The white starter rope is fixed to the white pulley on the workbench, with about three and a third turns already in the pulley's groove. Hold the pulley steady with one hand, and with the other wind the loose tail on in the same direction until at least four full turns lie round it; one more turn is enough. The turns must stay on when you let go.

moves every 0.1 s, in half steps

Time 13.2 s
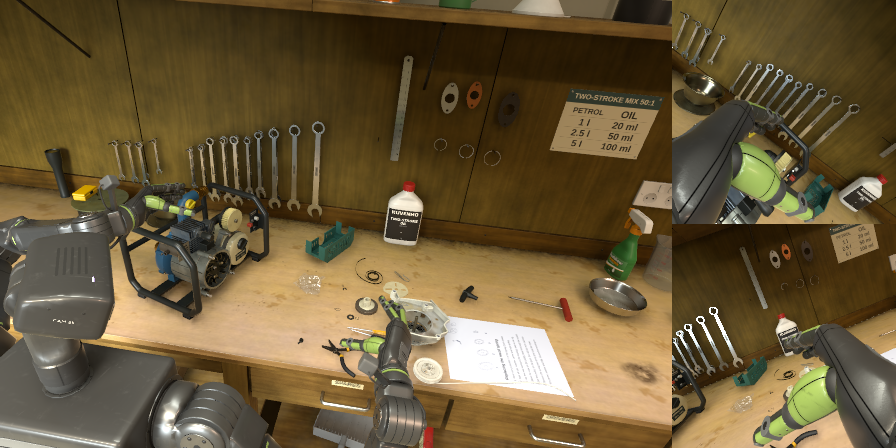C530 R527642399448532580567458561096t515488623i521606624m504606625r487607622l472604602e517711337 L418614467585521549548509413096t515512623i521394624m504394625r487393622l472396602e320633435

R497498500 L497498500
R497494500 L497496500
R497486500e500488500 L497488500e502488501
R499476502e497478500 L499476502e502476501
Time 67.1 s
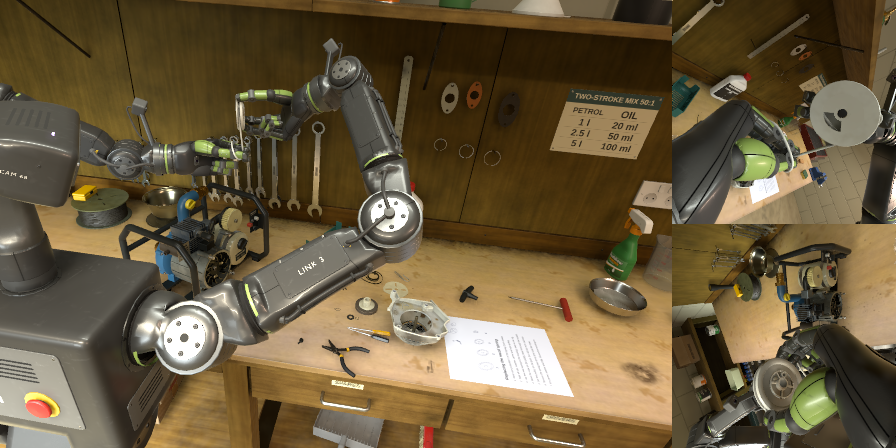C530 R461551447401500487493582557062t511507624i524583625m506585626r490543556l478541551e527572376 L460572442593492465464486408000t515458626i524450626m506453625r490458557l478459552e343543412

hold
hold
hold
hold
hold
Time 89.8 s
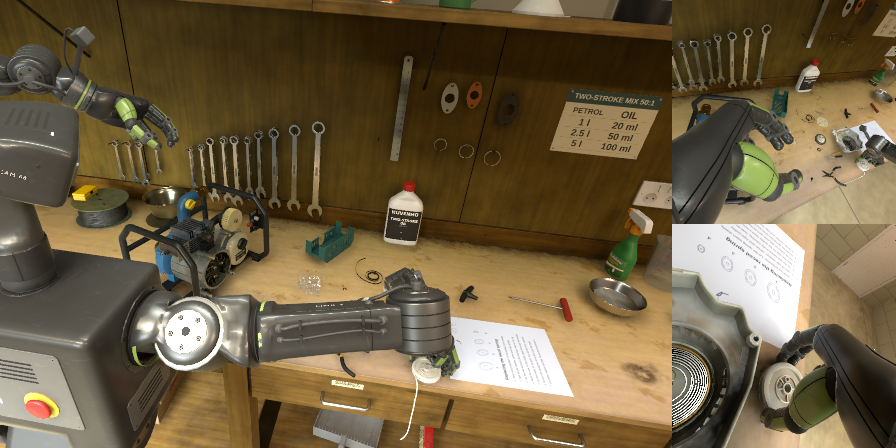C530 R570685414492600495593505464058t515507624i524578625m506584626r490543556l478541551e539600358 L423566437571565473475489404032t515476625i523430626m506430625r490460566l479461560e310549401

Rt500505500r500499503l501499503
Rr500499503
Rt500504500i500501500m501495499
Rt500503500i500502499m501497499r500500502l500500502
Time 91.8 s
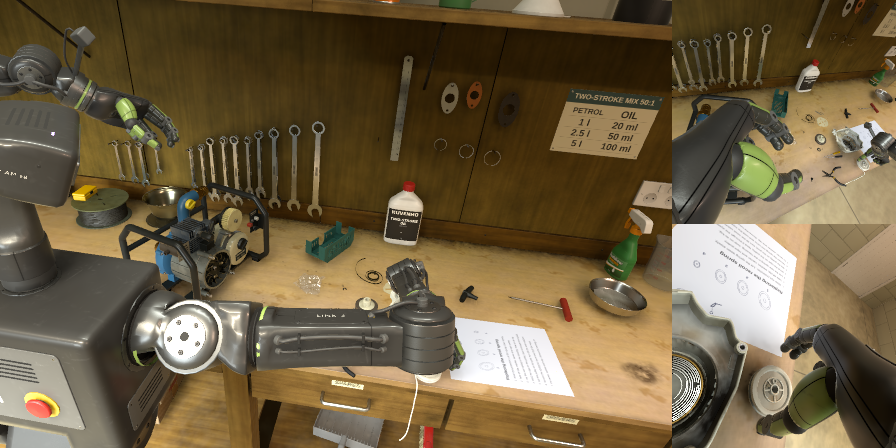C530 R570678414493600497593506465084t515497624i524596625m506596626r490540566l478539559e540603351 L423566437571565473475489404032t515476625i523430626m506430625r490460566l479461560e310549401

R493436467520498498500e489608410
R493438457527500498500e475614412
R496430446531502496500
R495424445535500494500
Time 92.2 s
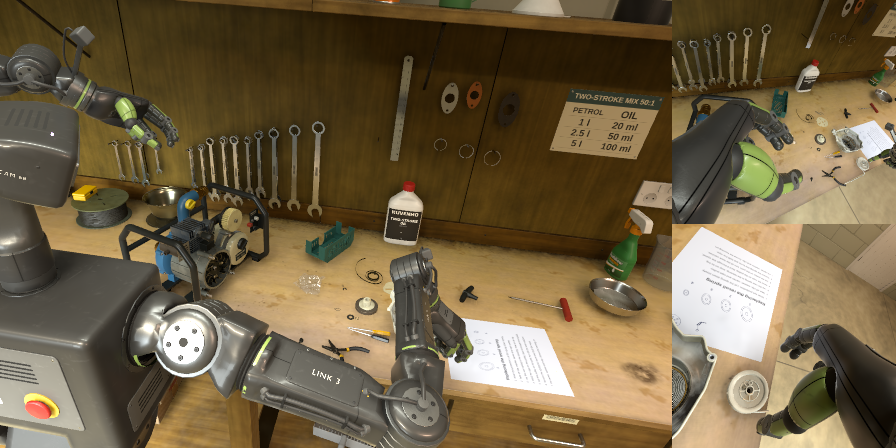C530 R569662406494598517594511466084t515497624i524596625m506596626r490540566l478539559e535627332 L423566437571565473475489404032t515476625i523430626m506430625r490460566l479461560e310549401

R495436448529500495500
R497452462521500496500
R498472480
R498490493503500500500
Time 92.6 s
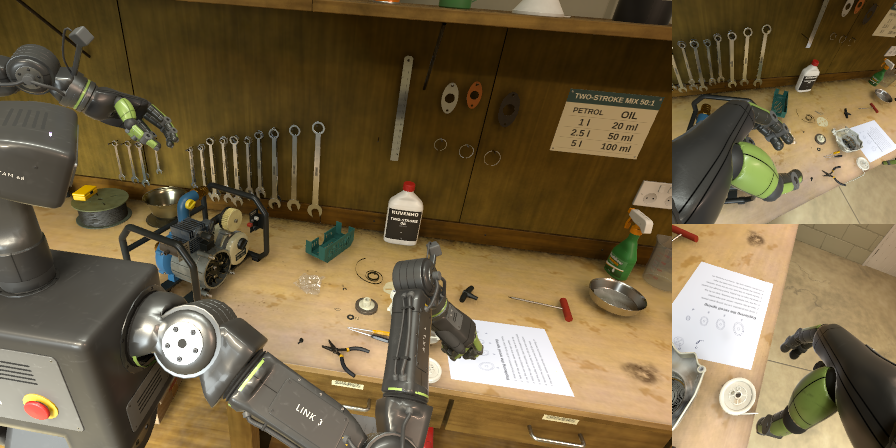C530 R569652397497595532594513468084t515497624i524596625m506596626r490540566l478539559e529638325 L423566437571565473475489404032t515476625i523430626m506430625r490460566l479461560e310549401

hold
hold
hold
hold
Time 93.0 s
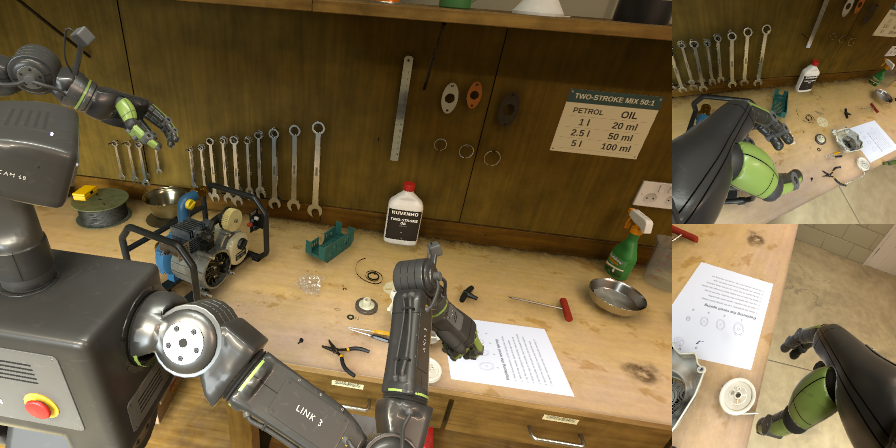C530 R569652398497594533594514468084t515497624i524596625m506596626r490540566l478539559e529638325 L423566437571565473475489404032t515476625i523430626m506430625r490460566l479461560e311549401

hold
hold
hold
hold
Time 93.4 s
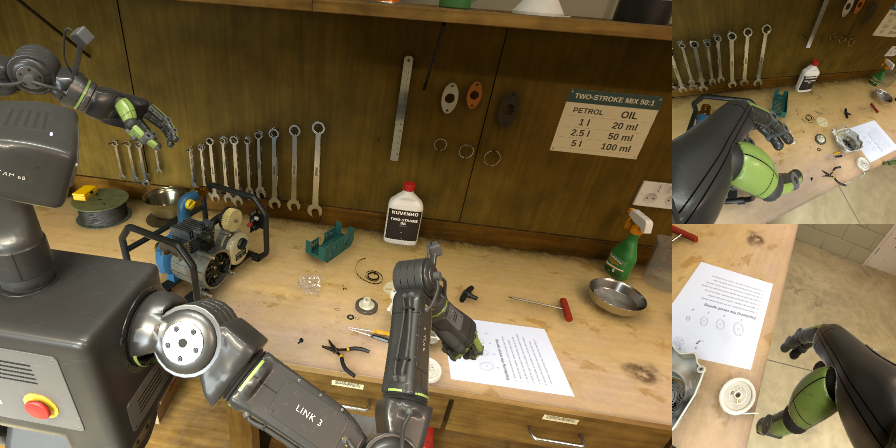C530 R569652397497594533594514468084t515497624i524596625m506596626r490540566l478539559e529638325 L423566437571565473475489404032t515476625i523430626m506430625r490460566l479461560e310549401

hold
hold
hold
hold
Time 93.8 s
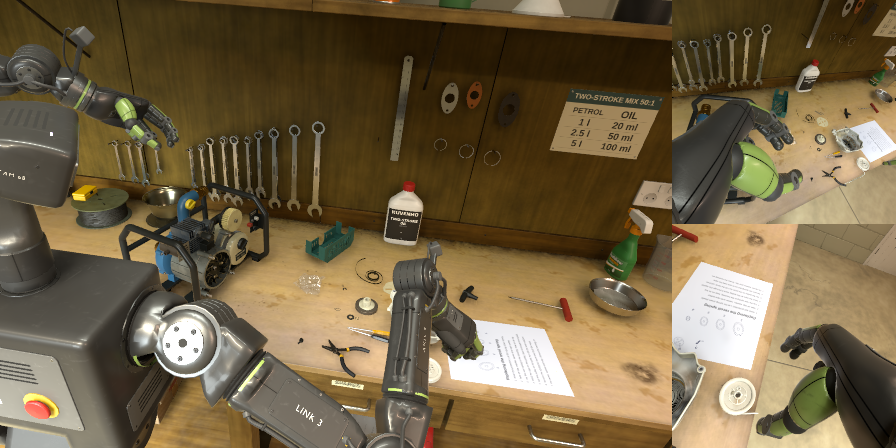C530 R569652397497594533594514468084t515497624i524596625m506596626r490540566l478539559e529638325 L423566437571565473475489404032t515476625i523430626m506430625r490460566l479461560e310549401

done
